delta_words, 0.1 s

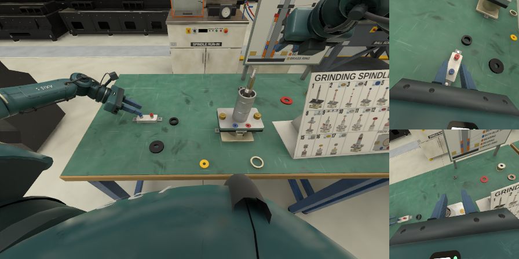R 242 160 415, 6 65 76, 100 1 -9, 34. L -240 435 477, 73 67 13, 18 0 -98, 29. Base. Head 15 50. Camera 503, 0 77 64, 100 0 0

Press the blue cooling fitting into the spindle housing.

R right 0 L right 0 tipaway 0 B500500500
